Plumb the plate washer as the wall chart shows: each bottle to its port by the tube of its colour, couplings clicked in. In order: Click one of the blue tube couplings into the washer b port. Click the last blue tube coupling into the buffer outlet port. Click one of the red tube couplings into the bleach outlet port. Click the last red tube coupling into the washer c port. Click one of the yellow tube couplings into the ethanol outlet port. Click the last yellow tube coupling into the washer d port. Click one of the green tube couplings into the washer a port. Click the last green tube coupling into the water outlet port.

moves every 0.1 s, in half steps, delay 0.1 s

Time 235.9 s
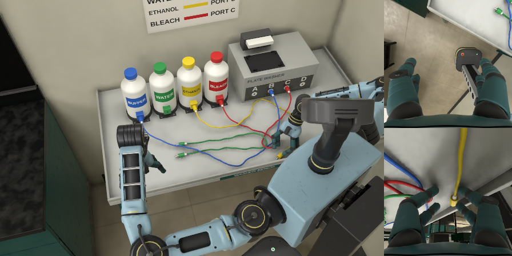C552 R584826472472590467575499434034t519476631i519526632m481524631r481476631e666743475 L452752396500600500578500562112t519566631i519434631m481434631r481566631e466726327

R496504504504478499500i500495499
R499502501
Rt500499501
R500502500501498501500
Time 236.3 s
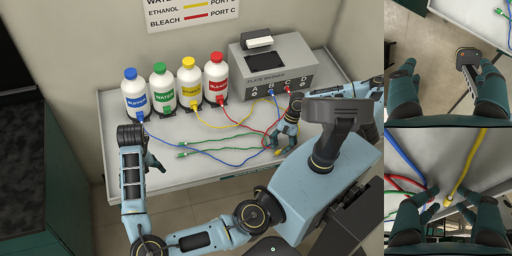C552 R583826473478591465584499446030t519477630i519524631m481524631r481476631e663745477 L452752396500600500578500562112t519566631i519434631m481434631r481566631e466726327

hold
Rt500498501
Rt500497501
Ri500499500
hold
Rt500496501
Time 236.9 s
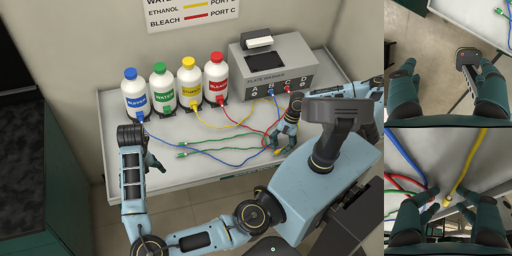C552 R583826473478591466584500446029t518477631i519522631m481524631r481476631e663745477 L452752396500600500578500562112t519566631i519434631m481434631r481566631e466726327

Ri500500501
hold
Rt500496501
R500506497508502494500
R499508496518506487500
R499510496530512479500i500501501
R499512496538518473500t501497500i500502500e473512516
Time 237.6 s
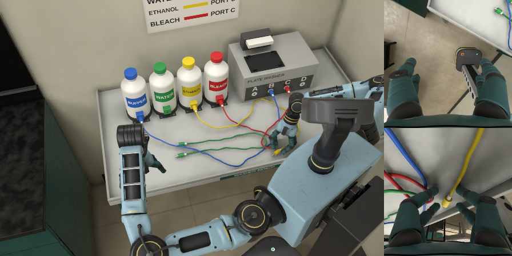C552 R582826473483595474583499444030t518476631i519522631m481524631r481476631e662745478 L452752396500600500578500562112t519566631i519434631m481434631r481566631e466726327

R499512499541520470500t501498500e466516520
R497512500538520470500
R499510501528514477500t501499501
R500506503520510486500t501500501i500502501
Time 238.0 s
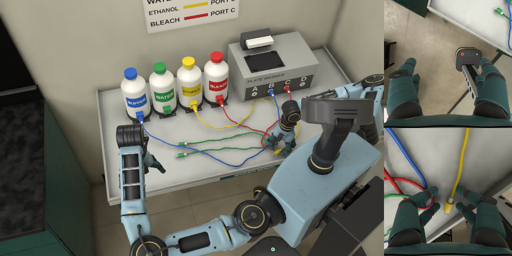C552 R582828473496600494577499437032t518475631i519523631m481524631r481476631e658747480 L452753396500600500578500562112t519566631i519434631m481434631r481566631e466726327

hold
hold
R503504500i500501500r500501500
Rt500501500
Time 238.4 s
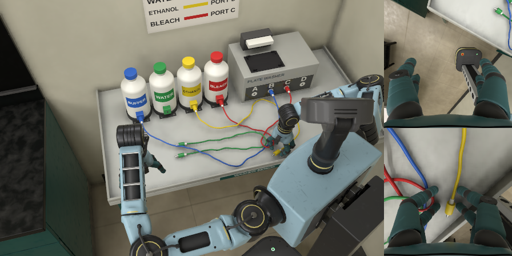C552 R582828473500600500575500434033t519475632i519524631m481524631r481476631e655749481 L452753396500600500578500562112t519566631i519434631m481434631r481566631e466726327

hold
hold
Rr500499500
R503504500500502500500t500506500i500495500m500494500r500505500
R506504500499506499500
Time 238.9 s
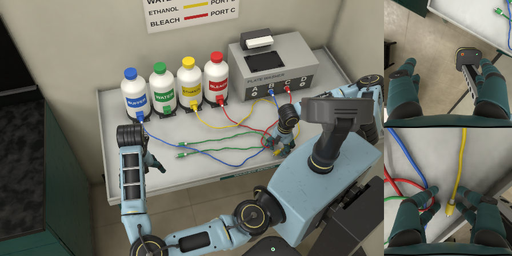C552 R582828473500600500575500434033t519475632i519524631m481524631r481477631e654749481 L452753396500600500578500562112t519566631i519434631m481434631r481566631e466726327

R507504499499508499500t499507500i500495500
R507504499499508499500t499507500i500494500m500494500r500505500
Ri500494500m500494500r500505500
Rt500507499i500494500m500494500r500505500
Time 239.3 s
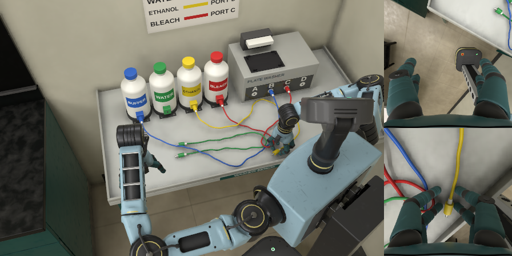C552 R582828474500600500573500432022t518481632i519519631m481518631r481482631e655749481 L452753396500600500578500562112t519566631i519434631m481434631r481566631e466726327

Rt500507500i500494500m500497500r500502500
Rt500506500i500494500m500499500r500500499
Rt500505500i500494500
Rt500506499i500494499m500500499
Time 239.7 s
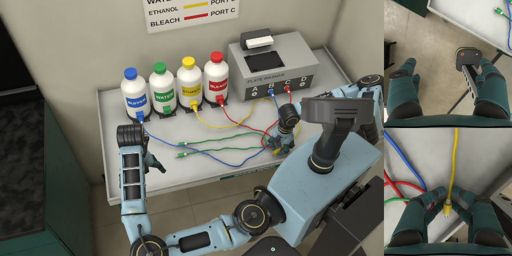C552 R582828473500600500573500431009t518489632i519514632m481515632r481483632e655749481 L452752396500600500578500562112t519566631i519434631m481434631r481566631e466726327

Rt500506500i500493500r500501500
Rt500506499r500501500
Rt500506499i500493499r500500501
Rt500506497i500491496m500493498r500507498
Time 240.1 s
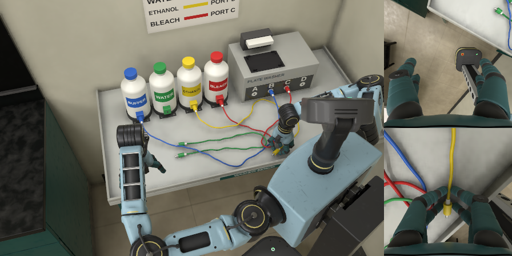C552 R582828473501600500572499431004t518493632i519512633m481515631r481483631e655749481 L452752396500600500578500562112t519566631i519434631m481434631r481566631e466726327

Rt500519489i500472484m500474487r500526487
Rt500530480i500458468m500460473r500541473
Rt500534475i500453460m500456465r500544465
hold
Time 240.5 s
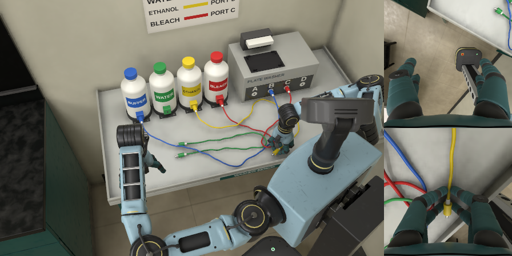C552 R582828473501600500572499431002t518493632i519511632m481513630r481486630e655749481 L452753396500600500578500562112t519566631i519434631m481434631r481566631e466726327

Rr500543466
hold
R501504499500500500500
R501496499
R503484500
R504462504500504500500
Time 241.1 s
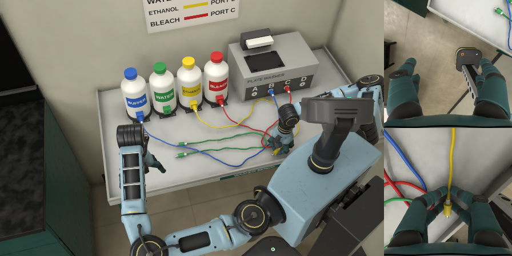C552 R582827473501600500573499431002t518493632i519511632m481513630r481486630e655749481 L452753396500600500578500562112t519566631i519434631m481434631r481566631e466726327

R510440510500512500500
R517422523500526500500
R527412535499540501500
R539410552499558501500
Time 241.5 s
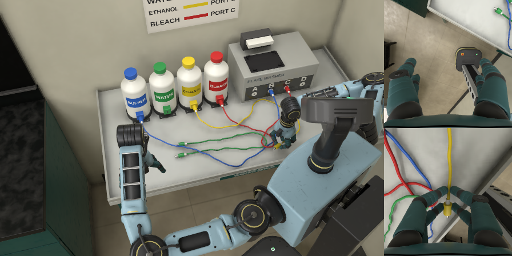C552 R584816476500600500564500423002t518493632i519511632m481513630r481486630e659744480 L452752396500600500578500562112t519566631i519434631m481434631r481566631e466726327

R548412568499572501500
R556426580499584501500
R563444587500590500500
R564466592500594500500
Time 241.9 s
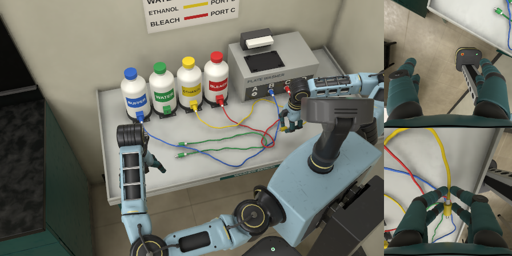C552 R593804488499600499526499403002t518493632i519511632m481513630r481486630e668736475 L452752396500600500578500562112t519566631i519434631m481434631r481566631e466726327

R566482593500596500500
R566492593501596501500
R566498593501594501500
R564504592501594501500
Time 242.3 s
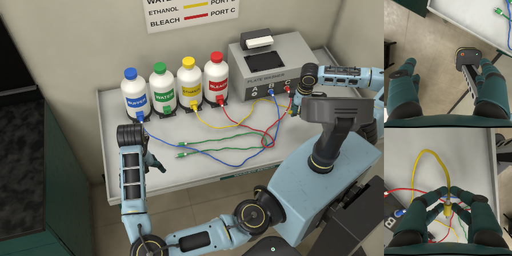C552 R602801502498600500478499402002t518493632i519511632m481513630r481486630e671734472 L452752396500600500578500562112t519566631i519434631m481434631r481566631e466726327

R564512592501594501500
R564524592503594500500
R566538593503592500500
R561550594503588500500
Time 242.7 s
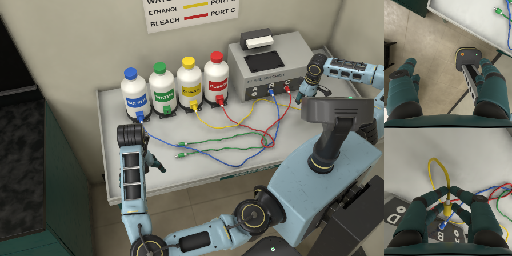C552 R612804517497600501432499427002t518493632i519511632m481513630r481486630e673733470 L452752396500600500578500562112t519566631i519434631m481434631r481566631e466726327

R559556594503582500500
R549558587503568500500
R541556578503554500500
R529546559504536499500
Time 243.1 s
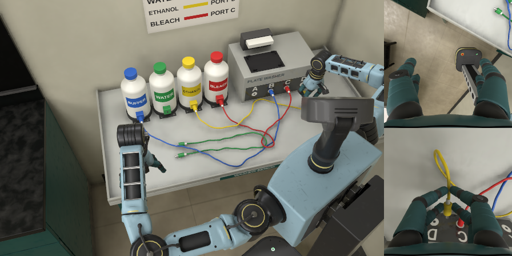C552 R621813533498600502407499464001t518493632i519511632m481513630r481486630e669736473 L452752396500600500578500562112t519566631i519434631m481434631r481566631e466726327

R519534541504520499500
R510520524
R506510511501502499500
R501504504
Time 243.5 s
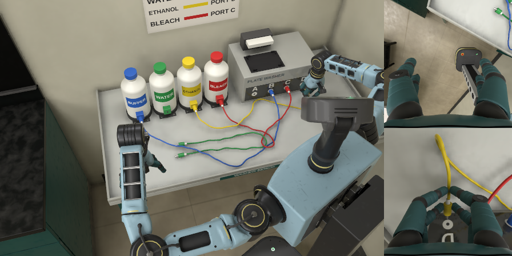C552 R624818540499600503403500476001t518493632i519511632m481513630r481486630e665740477 L452752396500600500578500562112t519566631i519434631m481434631r481566631e466726327

hold
hold
hold
R497498506500498500500
R494496511500496500500e485500513
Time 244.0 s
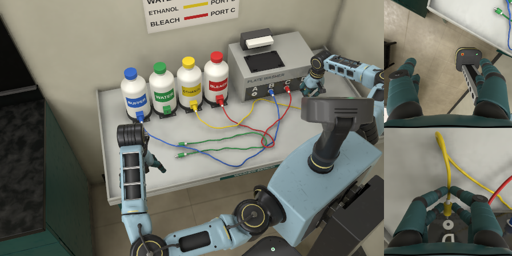C552 R624819540499600503403500476001t518493632i519511632m481513630r481486630e664740477 L452752396500600500578500562112t519566631i519434631m481434631r481566631e466726327

R493496518500494500500
R493496518
R494498520
R496498518
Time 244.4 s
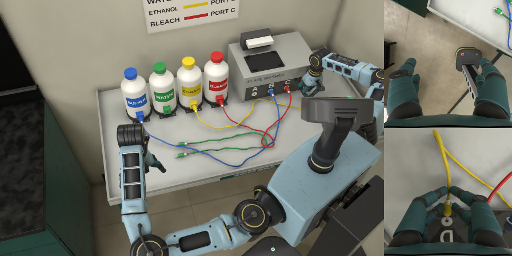C552 R623818543499600503404500473001t518493632i519511632m481513630r481486630e662741479 L452752396500600500578500562112t519566631i519434631m481434631r481566631e466726327

R496500518
R497498517
R496498518
R494498520
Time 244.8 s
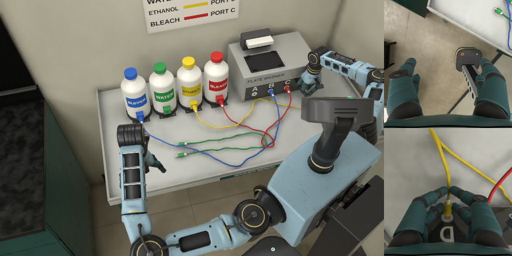C552 R622818547499600502404500473001t518493632i519511632m481513630r481486630e658742481 L452752396500600500578500562112t519566631i519434631m481434631r481566631e466726327

R496498521
R494500520
R494498523
R494500523
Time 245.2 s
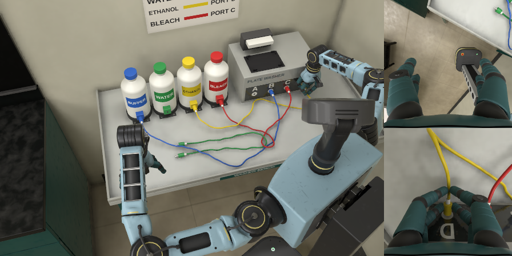C552 R622818548499600502404500473001t518493632i519511632m481513630r481486630e656743482 L452752396500600500578500562112t519566631i519434631m481434631r481566631e466726327

hold
hold
hold
hold
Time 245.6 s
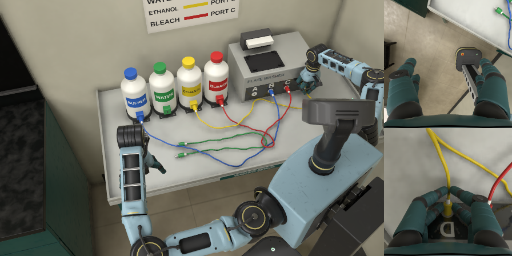C552 R622818549500600502404500473001t518493632i519511632m481513630r481486630e654743483 L452752395500600500578500562112t519566631i519434631m481434631r481566631e465726327

hold
R499500501
R501502493
R501502490
hold
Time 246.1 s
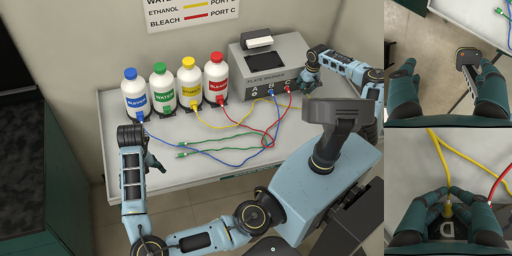C552 R622818549499600503404500473001t518493632i519511632m481513630r481486630e656743482 L452752396500600500578500562112t519566631i519434631m481434631r481566631e466726327

hold
hold
hold
hold
R500500497t501530479i500458466m500460470r500540471
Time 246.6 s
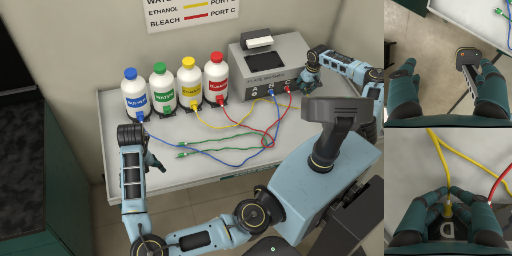C552 R622818549499600503404500473001t518493632i519511632m481513630r481486630e657742482 L452752396500600500578500562112t519566631i519434631m481434631r481566631e466726327

Rt501513491i500476485m500477487r500524487
Rt501492498i500502497m500501498r500500498
R501498496t501484500i500513500m500511501r500491501
R503488489t501482500i500515500m500512501r500490501
R506476477t500487501i500514501m500512501r500490501
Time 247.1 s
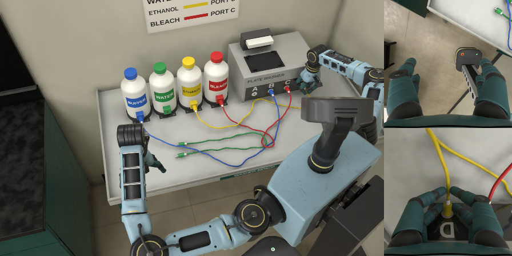C552 R622818549499600503404500473009t519487630i519512630m481515630r481483630e657743482 L452752396500600500578500562112t519566631i519434631m481434631r481566631e466726326

R510456456500496500500t500496500i500506500m500505500r500496500
R515440433500490500500i500501500m500501500r500499500
R522428407499478499500r500501500
R528424387497468500500t500501500
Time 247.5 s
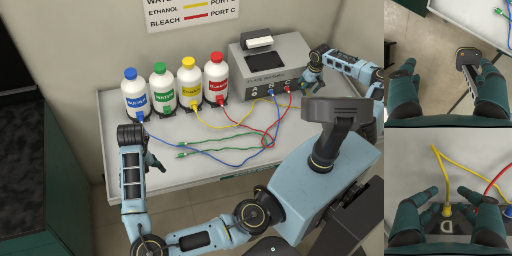C552 R624811542499600504404500470033t519476631i519524631m481525631r481475631e666737476 L452752396500600500578500562112t519566631i519434631m481434631r481566631e466726327

R533434367496454499500m500499500
R536448356494444500500
R533468356493438499500
R530482367493440499500e553458412
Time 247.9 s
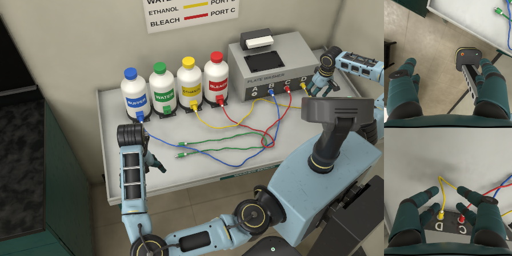C552 R628802524499600503413501451032t519476631i519524631m481524631r481476631e677730465 L452752396500600500578500562112t519566631i519434631m481434631r481566631e466726327

R523492394494450497500
R518496422496460499500
R512498453496474499500
hold
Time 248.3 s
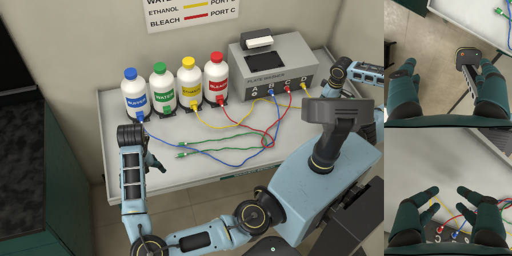C552 R632799505500600501433501426032t519476631i519524631m481524631r481476631e685723451 L452752396500600500578500562112t519566631i519434631m481434631r481566631e466726327

R503500489497494500500
hold
hold
hold
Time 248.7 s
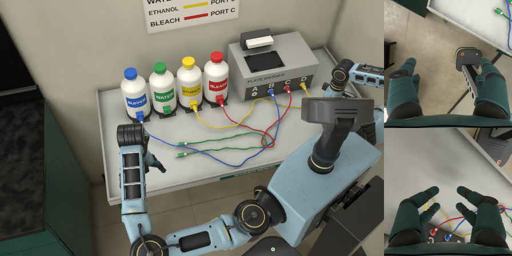C552 R633800503500600500436500423032t519476631i519524631m481524631r481476631e685723451 L452752396500600500578500562112t519566631i519434631m481434631r481566631e466726327

R501498499
B505504500
B514512500
B525521501
B534529501
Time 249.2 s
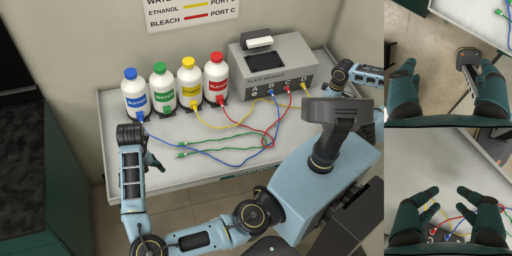C552 R631800503500600500436500423032t519476631i519524631m481524631r481476631e682723451 L451752397499600500578501562112t519566631i519434631m481434631r481566631e462726328

B541535501
B546539501
B549542502
B549542502
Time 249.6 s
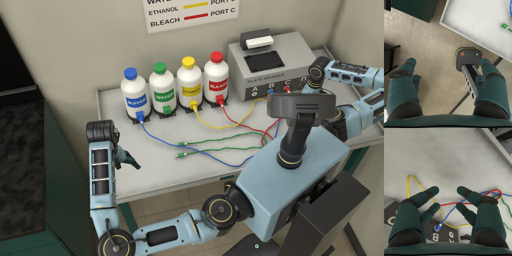C552 R608799508500600500436500423032t519476631i519524631m481524631r481476631e661723456 L428753401500600500578500562112t519566631i519434631m481434631r481566631e442726331

B547541501
B543537501
B537532501
B529525501
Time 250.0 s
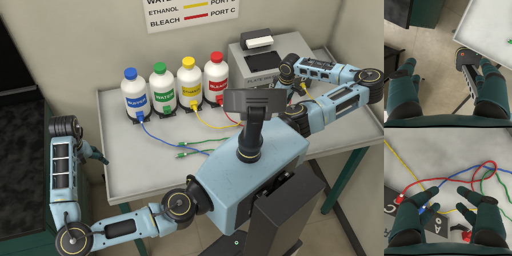C552 R582799513500600500437500423032t519476631i519524631m481524631r481476631e635723461 L401753405500600500578500563112t519566631i519434631m481434631r481566631e416726336

B520517501
B510508500
hold
hold
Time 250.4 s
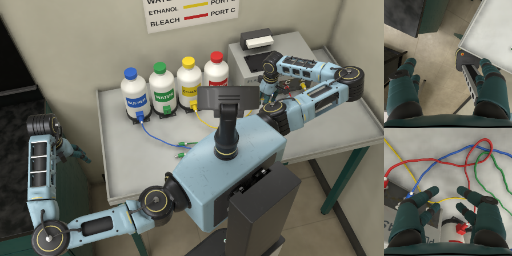C552 R569799515501600500437500423032t519476631i519524631m481524631r481476631e623722463 L389753407500600500578500563112t519566631i519434631m481434631r481566631e404726337

hold
hold
hold
hold
